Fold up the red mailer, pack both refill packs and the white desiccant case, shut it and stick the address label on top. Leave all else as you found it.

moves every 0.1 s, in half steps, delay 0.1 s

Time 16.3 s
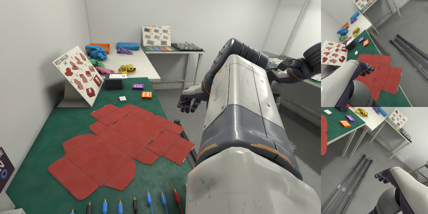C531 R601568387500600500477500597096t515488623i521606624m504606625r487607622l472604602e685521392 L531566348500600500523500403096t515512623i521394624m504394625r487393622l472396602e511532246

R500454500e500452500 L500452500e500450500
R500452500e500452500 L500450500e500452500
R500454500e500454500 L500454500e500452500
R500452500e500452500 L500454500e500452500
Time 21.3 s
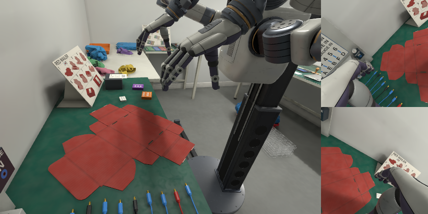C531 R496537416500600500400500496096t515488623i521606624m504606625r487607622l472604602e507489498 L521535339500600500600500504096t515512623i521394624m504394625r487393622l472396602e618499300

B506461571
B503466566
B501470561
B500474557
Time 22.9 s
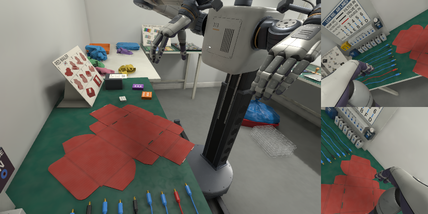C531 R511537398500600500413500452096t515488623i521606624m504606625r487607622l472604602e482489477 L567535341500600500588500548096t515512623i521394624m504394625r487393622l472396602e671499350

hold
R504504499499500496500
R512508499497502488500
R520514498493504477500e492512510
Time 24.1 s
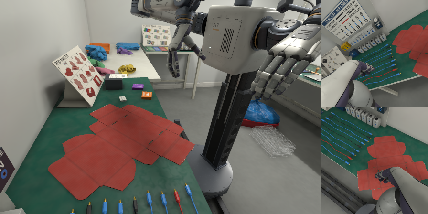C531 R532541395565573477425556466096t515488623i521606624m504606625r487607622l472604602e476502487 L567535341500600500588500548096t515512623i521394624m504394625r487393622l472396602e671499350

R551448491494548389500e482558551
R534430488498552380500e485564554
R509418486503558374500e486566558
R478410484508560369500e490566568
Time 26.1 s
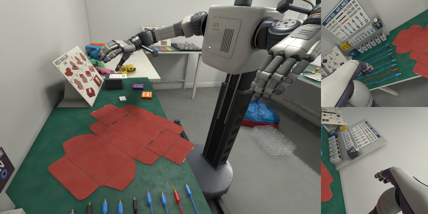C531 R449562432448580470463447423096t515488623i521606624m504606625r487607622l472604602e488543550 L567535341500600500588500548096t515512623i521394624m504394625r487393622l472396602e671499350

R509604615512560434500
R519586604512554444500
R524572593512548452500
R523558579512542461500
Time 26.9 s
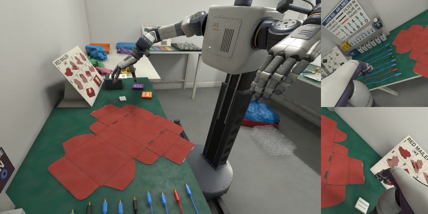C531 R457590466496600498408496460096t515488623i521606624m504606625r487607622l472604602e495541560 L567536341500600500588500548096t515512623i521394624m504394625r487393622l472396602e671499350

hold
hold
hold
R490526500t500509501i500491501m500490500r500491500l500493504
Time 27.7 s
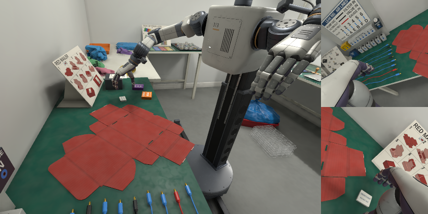C531 R454602469501600500407501464075t515502625i521591625m504593625r488593622l472594607e496543560 L567536341500600500588500548096t515512623i521394624m504394625r487393622l472396602e671499350

R477584507t500505500i500495500m500495500r500495500l500491501
R487568505t500504500i500496500m500495500r500495500l500495500
R496554501t500504500i500498500m500499500
R500532500t501517498i500491499m500495499
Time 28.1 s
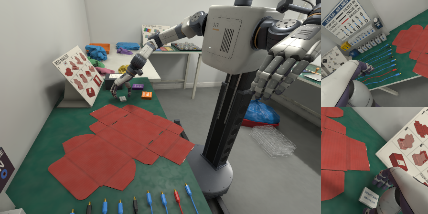C531 R450618470500600500407500464056t515511624i521582625m504583625r488583622l473584609e497551557 L567536341500600500588500548096t515512623i521394624m504394625r487393622l472396602e671499350

Rt500505500i500496500m500498500e497500497
R500502500t500497500i500502500
Rt499492500
Rt499492500
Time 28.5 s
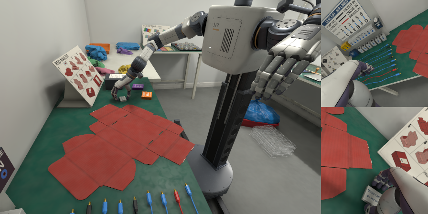C531 R450620470500600500407500464049t515517624i521580625m504581625r488582622l473584609e497551557 L567536341500600500588500548096t515512623i521394624m504394625r487393622l472396602e671499350

Rt500510500i500488500m500489500r500488500l500488500
Ri500488500m500488500
Ri500488500m500488500r500488500l500489500
Rt500511500i500495500
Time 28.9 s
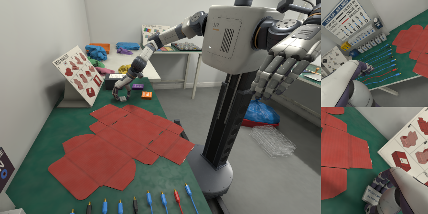C531 R451620470500600500407500464034t515520625i521569625m504569625r488570622l472572609e497551557 L567535341500600500588500548096t515512623i521394624m504394625r487393622l472396602e671499350

Rt501500500i500501500m500499500r500494500l500494500
Rt501508498i500497499m500499499r500498499
Rt501517496i500492498m500497498r500497499
Rt502523494i500490497m500495498
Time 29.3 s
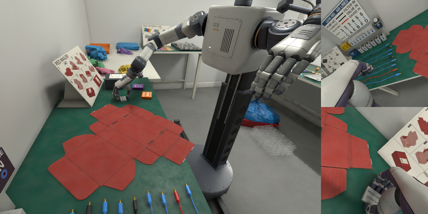C531 R450620470500600500407500464033t515521624i521568625m504568625r487567622l472566609e497551557 L567536341500600500588500548096t515512623i521394624m504394625r487393622l472396602e671499350

hold
Rt501522494i499489497m500494498l500498500
hold
hold
R500476500 L482518512500504500500t500489501i500511501m500512500r500512500l500509504
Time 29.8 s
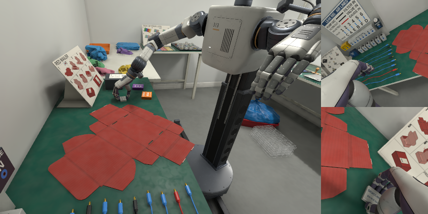C531 R450620470500600500407500464031t516522624i521568625m504568625r487567622l472565609e497551557 L567535341500600500588500548096t515512623i521394624m504394625r487393622l472396602e671499350

R507454503500502500500 L464538524500508500500
R534444513500510500500 L439566540500514500500t500487501i500513500m500512500r500511500l500506503
R569458526500520500500 L425584549500518500500t500488500i500511500m500512500r500512500l501508503
R596472536500528500500t500521495i500488497r501497499 L413596560500522500500t500488500i500512500m500512500r500512500l501519503
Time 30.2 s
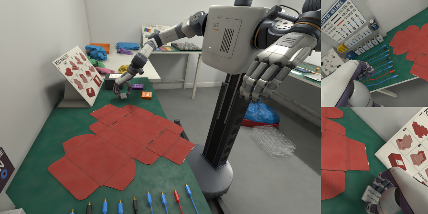C531 R454612472500600500405500468031t516523624i520568625m504568625r487567622l472564609e498547560 L559544346500600500590500543075t515498625i521409625m504408625r488407622l472404606e661504341

R605482540500532500500 L411598562500522500500t500489500i500512500m500512500r500512500l500518502
R609488542500534500500e519496522 L409598563500522500500t500489500i500512500m500512500r500512500l500513500
R605492540500532500500 L409598563500522500500t500490500i500512500m500512500r500512500l500511500
R587504534500526498500 L409598563498522502500t500491500i500512500m500512500r500512500l500505500e383612479
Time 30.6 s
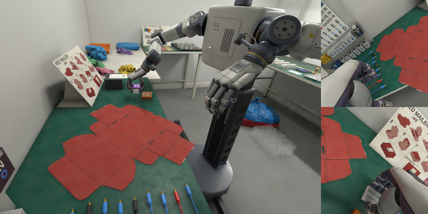C531 R472609478499600500401499486031t516522624i521568625m504568625r488567622l472564609e502546564 L544560356500600500595499531048t515486625i521423625m504422625r488421622l472424609e644520330

R565520525502520498500 L410600565498524502500t500490500i500505500m500505500r500505500l500505500e385606497
R534534515t499521494 L409598563498522500500t500491500i500505500m500506500r500505500l500503500e391598507
R513538505 L409598561500522500500t501491498i500507499m500504499r500504500
R502528502 L410596558500522500500t500497500i500502500m500503500
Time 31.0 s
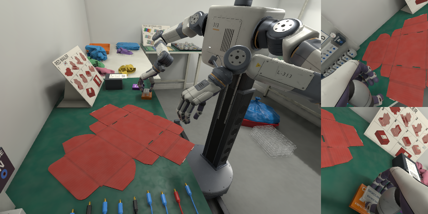C531 R485612484499600500400499500031t515522624i521568625m504568625r488567622l472564609e505549566 L525582370500600500599500515023t515472625i521434626m504434626r488433622l472432609e616545329

L418590555500520502500t501488497i500506498m500503499
L436572545500516502500t499502500i500499500m500499500
L457550530500512502500i500498500m500499500
L478526513
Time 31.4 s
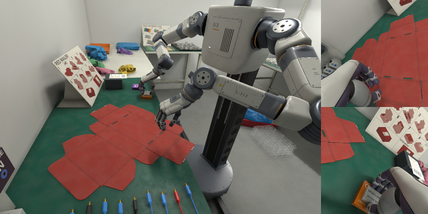C531 R486615483500600501400500500031t515522624i521568625m504568625r488567622l472564609e505550565 L511596380500600500600500503012t516465623i521439624m504437625r488435622l472433609e605555334

Lt500502501
L500500500
hold
hold
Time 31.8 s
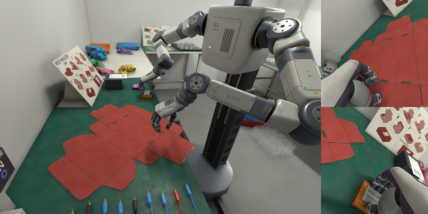C531 R486615483500600501400500500031t515522624i521568625m504568625r488567622l472564609e505550565 L508600381500600500600500500020t515471624i521436625m504435625r488435622l472433609e603557336

Rt499511498i500494499m500497500r500498500
Rt500501500i500499500m500499500r500499500
Rt500498500i500502500m500502500r500502500l500502500
Rt500496500i500504500m500504500r500504500l500505500
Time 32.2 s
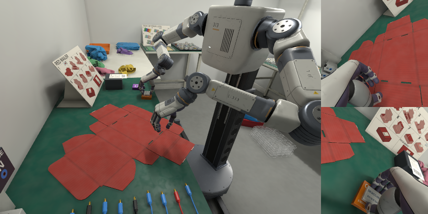C531 R486615483500600500400500500034t515520624i521569625m504569625r488568622l472565609e505550565 L508600381500600500600500500020t515471624i521436625m504435625r488435622l472433609e603557336

Rt500494500i500508500m500509500r500507500l500512500
Rt500495500i500507500r500509500l500513500
Rt500498500l500510500
hold
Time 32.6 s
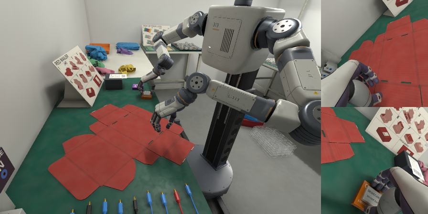C531 R486615483500600500400500500048t515515624i521577625m504578625r488578622l472579609e505550565 L508600381500600500600500500020t515471624i521436625m504435625r488435622l472433609e603557336

hold
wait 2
R500474498
R494448493500496500500
R473442461500478500500
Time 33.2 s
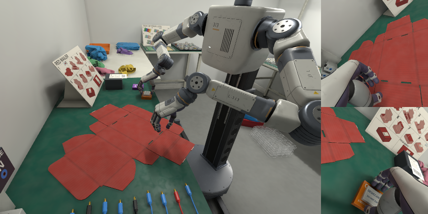C531 R485612483500600500400500500048t515515624i521578625m504578625r488579622l472580609e504549566 L508600381500600500600500500020t515471624i521436625m504435625r488435622l472433609e603557336

R451460425500458500500
R431484392500440500500
R423498380500432500500 L498502498
R419506374500428500500e453512433
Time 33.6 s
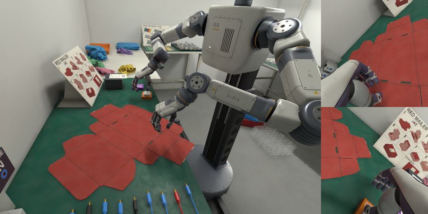C531 R478605472500600501403500477048t515515624i521578625m504578625r488579622l472580609e500549561 L509600382500600500600500500020t515471624i521436625m504435625r488435622l472433609e603557336

R419506374498428500500 L500504500
R419506374498428500500 L500522500
R422510376498428500500 L500544500
R426518385498434500500 L500562500
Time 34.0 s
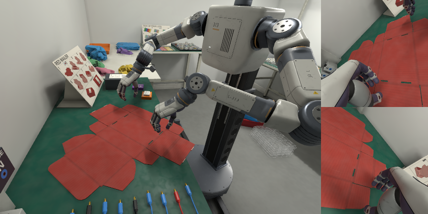C531 R462606448500600501424501435048t515515624i521578625m504578625r488579622l472580609e491552546 L508601381500600500600500500020t515471624i521436625m504435625r488435622l472433609e603558336

R435532402498444500500 L500568502
R460548439498464500500 L500564502
R482560473 L500554502
R497558497 L502542500
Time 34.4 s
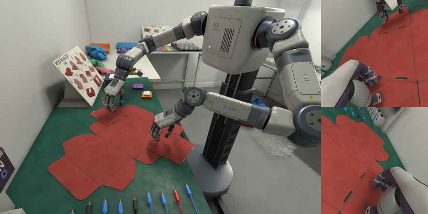C531 R450613428500600501455501411048t515515624i521578625m504578625r488579622l472580609e484554528 L508615381500600501600500500020t515471624i521436625m504435625r488435622l472433609e605563339

R500542502 L502532502
R500522500 L500518502
R500510500
L500510498
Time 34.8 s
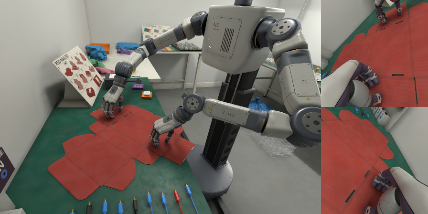C531 R450619428500600500455500411047t515515624i521577625m504578625r488579622l472580609e485556527 L508619382499600500600501500020t514471624i521436625m504435625r488435622l472433609e605565340

hold
Rm501500500
R503510503500502500500t501501500
R508510507500504500500e499498506 L501510494500504500500t501500500
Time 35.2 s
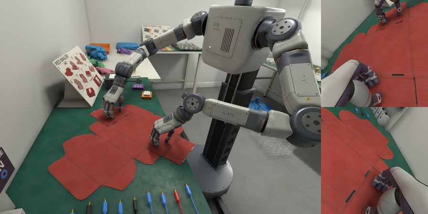C531 R450619428500600500455500411048t515515624i521577625m504578625r488579622l472580609e485556527 L508619382500600500600500500020t514471624i521436625m504435625r488435622l472433609e605565340

R517510511500510500500 L500510490500510500500
R526510515500514500500 L500510484500514500500t501499500
R537510521502520500500 L502510479498518500500
R544510525502524500500t503497501 L500510473498522500500e504472481
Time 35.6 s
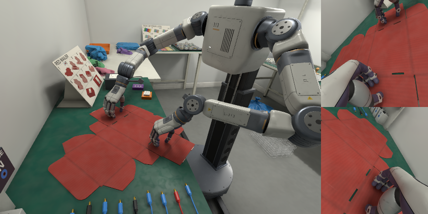C531 R452619430499600500450499413044t514519624i521578625m504578625r488579622l472580609e486556529 L508619381500600501600500495020t518471624i521436625m504435625r488435622l472433609e605563339

R551510526500526498500t503495501 L500510471498526500500t496497500i500501500m500501500
R555510527500528498500 L499510469500528498500t496492498i500504499m500502499
R557510526502528500500t502494501 L498508474500528498500t497488496i500506498m500504499
R558510524502528500500 L496508474500528500500t498493498i500505499
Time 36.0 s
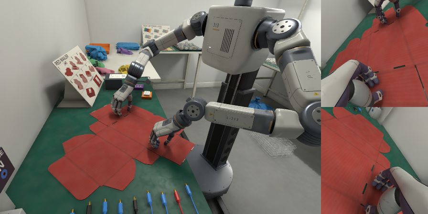C531 R461619434500600500437499422044t515519624i521578625m504578625r488579622l472580609e489559535 L508619377500600500598500479013t519465623i521437625m504436625r488435622l472433609e605558335

R556510521500528500500t502494501 L497506478500526500500t498510503i500496502m500498502
R551510519500524500500t502494500 L498506480500522500500i500493502m500495502
R542510515500520500500t502493500 L497506486498518498500i500492502
R531510510500514500500 L497508488498514498500t498509501i500494501m500496501
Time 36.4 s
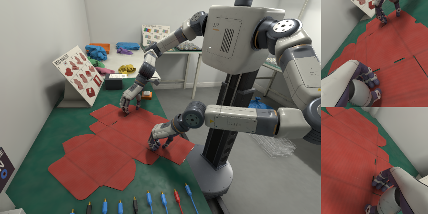C531 R472619439499600500423499436045t515518624i521578625m504578625r488579622l472580609e494565538 L507619373499600501592501461013t517465623i521437625m504437625r488435622l472433609e604553333

R517510504t502494501 Lt497509501i500495501
R511510502502504498500t502494501 Lt497509501
Rt502494501 Li499497501m499498501
hold
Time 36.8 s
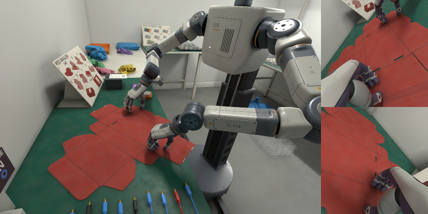C531 R475619439500600500420500440047t515516624i521578625m504578625r488579622l472580609e495566538 L507619372499600500590501456021t516470624i521435625m504435625r488435622l472433609e603553333

R502510502
R500506502 L499506496i500498501
R496486499500498500500t502494500e492486502 L497490497500498498500t498504501
R480464494502496500500 L492472500500492498500m500499500
R435460482502488500500t499500500 L474470512500478500500t500499501i500500501m500501500
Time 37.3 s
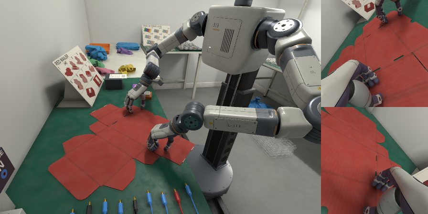C531 R474617439500600500421500439052t517511625i521578625m504578625r488579622l472580609e494564538 L507618372500600500590500457027t514475625i521433626m503434626r488435622l472433609e603552333

R391476471505482497500t498504500 L460482523500462500500t501496499i500502499
R363490462505476495500t498505500 L449496530500452500500t502496499i500503499m501502499
R356494460505476493500 L445500528500450500500t501497499
R354494460505474495500 L445500528500450500500
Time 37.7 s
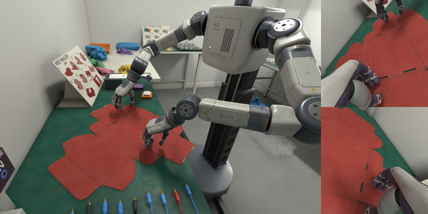C531 R454613434503600504429505430049t515514625i521578625m504578625r488579622l472580609e486558529 L499615376500600500598500481021t515472624i521435626m504435625r488435622l472433609e596558337

R359496463505476495500 L449502528500450500500
R380508467505478497500 L456508524500458502500
R408524473503484497500 L467516517498470502500
R446536485502490500500 L481524508498482500500
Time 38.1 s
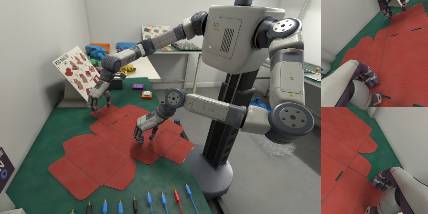C531 R429613427506599508441510420048t515515625i521578625m504578625r488579622l472580609e481553511 L490615381500600501599500511020t515471624i521436626m504436625r488435622l472433609e587565345

R478536495 L495526503
R498526502 L502520502
R502512502 Le499496496
Re497496503
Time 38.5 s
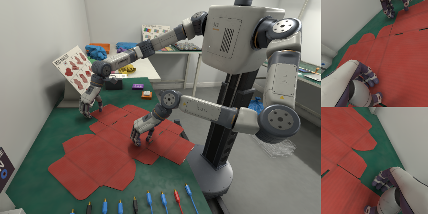C531 R424619426506599509443510418048t515515625i521578625m504578625r488579622l472580609e482555508 L488619382499600500599501516020t515471624i521436625m504436625r488435622l472433609e586567346

hold
Li501500500
hold
R503502503 Lt501501501
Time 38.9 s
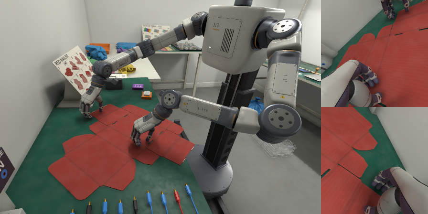C531 R424619426506599509443510418048t515515625i521578625m504578625r488579622l472580609e481554508 L488619382499600500599501516019t515470624i521436625m504436625r488435622l472433609e586566346

R508504510 L500506500
R512504516500502500500 L500506500502504498500
R514504519500506500500 L502506498500506500500
R520504524502510500500 L503506497500510500500
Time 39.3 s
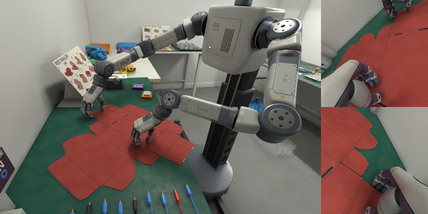C531 R426619428505600508442510419048t515515625i521579625m504578625r488579622l472580609e482555512 L488619382500600500599500515020t515470625i522436625m504436625r488435622l472433609e586566346

R529504530502516500500 L503506495500516500500
R540504540502520498500i500498500m499499500 L503506495500522500500
R547506547500524498500m499498500 L503506495500526500500
R554506550502526498500 L503506495500526500500
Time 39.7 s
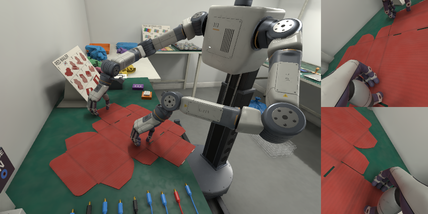C531 R433618435506600507433509427049t515515625i521578625m504581625r488579622l472580609e484556522 L489619381500600500600500502020t517471625i522436625m504436625r488435622l472433609e587564344

R558508549502528498500m500496500 L503506493500528500500t498501500
R560506548502528498500m500496500 L503506495500528500500
R561508546502528498500m501495500 L503506497500528500500t497500500
R558508543502526498500 L503506497500524500500
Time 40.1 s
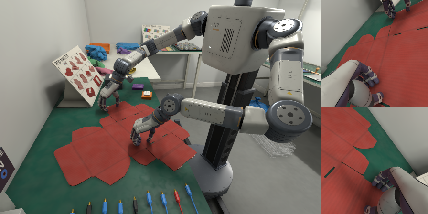C531 R444619444507600506420509440048t515515625i521577625m504580625r488579622l472580609e488557534 L489619381500600500599500485021t517471625i522436625m504436625r488435622l472433609e587561341

R553506536502522498500m501495500e516502535 L502506498500522500500
R543506527502516498500e510498526 L502506498500518500500t498500499
R531506518502512498500i500501500 L500506498500514500500t497500499
R519506510502508498500
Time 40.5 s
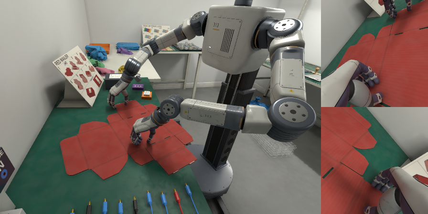C531 R452619449507600505414509450047t515515625i521577625m505576625r488579622l472580609e490558539 L489619381500600500596500473021t515471624i522436625m504436625r488435622l472433609e587559340

R510506506m499498500 L502506500498504500500t498499500i499500500
hold
Rm499498499 L502506500500502500500t500499500i499499500
L500506498
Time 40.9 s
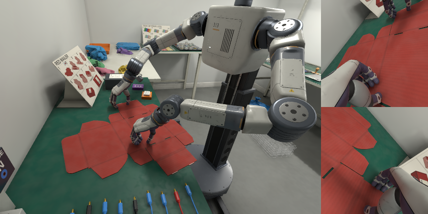C531 R453619450508600505413509451047t515515625i521578625m504577625r488579622l472580609e491558540 L490619381500600500596500471020t513471624i521436625m504436625r488435622l472433609e587559340

hold
Lt501500500
R500502502m500498500 L500504502
R500484500 L500492508500506500500
R502464498500498500500 L500482520500512500500t501500501i501499501
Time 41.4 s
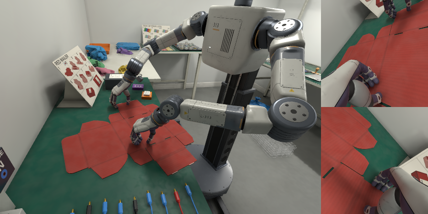C531 R454619450508600505413510451048t515515625i521578625m504577625r488579622l472580609e490557540 L490619381500600500596500471020t514471624i520436625m504436625r488435622l472433609e587558340

R521448493495488505500m500499500 L501480541500524500500i501500500
R546446494492476510500m500501500 L502492557500530500500
R556456496492474512500m500502500 L502510549500526500500
R546468496494478510500 L500524529500516500500
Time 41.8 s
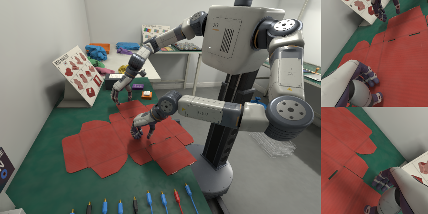C531 R459609449504600502418504443047t515515625i521578625m504576625r488579622l472580609e491554545 L490616389500600500590500456020t515471625i521436625m504436625r488435622l472433609e583558341

R526486496495486505500 L500534508
R510496498 L498532500
L502532498t500498499
hold
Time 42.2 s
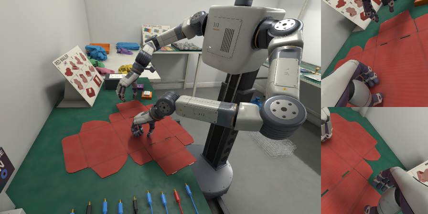C531 R464606448499600500423499436048t515515625i521578625m504578625r488579622l472580609e492553547 L489619391499600500588500452021t515472625i521436625m504436625r488435622l472433609e582559342

hold
hold
L503530497t500496500
Li499499501
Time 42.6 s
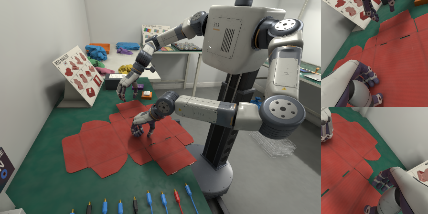C531 R464606448500600500423500436048t515515625i521578625m504578625r488579622l472580609e492553547 L489619391500600500588500452022t515473624i521436625m504436625r488435622l472433609e582559342

Lt500495500
R491504496
hold
Lt501494499
R495504497
Li500498500
Lt501493499
hold
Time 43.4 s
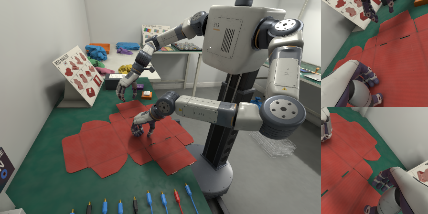C531 R463607448500600500423500436048t515515625i521578625m504578625r488579622l472580609e492554547 L490619391500600500588500452021t515472624i521436625m504436625r488435622l472433609e582559342

Rt500497500i499505501m500494498r500498499
Rt500488501i498514502m501479487r500483493l501494500
Rt500479500i496521500m501469468r501469477l505470490 Lt501493499
Rt500477498i495521497m502475460r502466455l507459468
Rm501489467r502482458l505471455 Lt501492500
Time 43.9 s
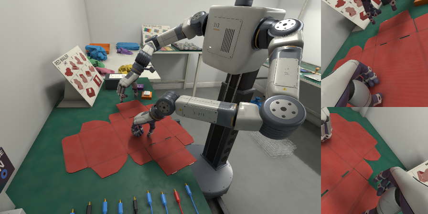C531 R463607448500600500423500436060t515499625i518597626m505549600r488551604l476557604e492554547 L490619391500600500588500452021t515472624i521436625m504436625r488435622l472433609e582559342

Rm501499485r501495475l501491464
Rm500500493l500500486
Rr500500498l501500498
R497504497t500506501i500494502r500500496l501500498 Lt501493498i500501500
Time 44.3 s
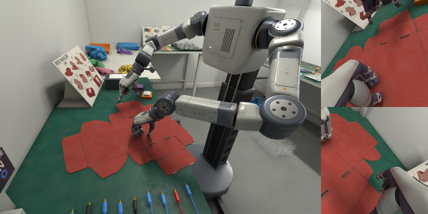C531 R463607448500600500423500436072t515488623i515606624m506544575r490540570l479538563e492554547 L490619391500600499588499452021t515471625i521435625m504436625r488435622l472433609e582559342

R508504492500498500500t500511501i500489501l500501497
R526508486500494500500t500514500i500488501
R545510482500490500500t500511496i500489496
R556512477500488500500t500511490i500488488 Lt501492498
